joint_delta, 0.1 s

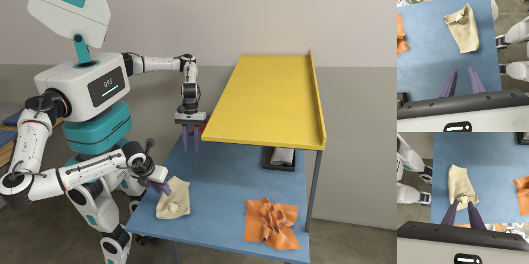R joints 64 58 -73 111 90 -71 -39, 423 -170 131, 2 40 -92, 100 -4 0, 32. L joints 77 44 -88 112 83 -72 -16, 418 103 130, 4 -27 -96, -99 -11 -1, 36. Torso joints 404. Base. Camera 887 -815 841, -36 77 -52, 92 37 -9

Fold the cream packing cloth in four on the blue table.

R527454477455494476461500 L500458489488479488534496 B500500500
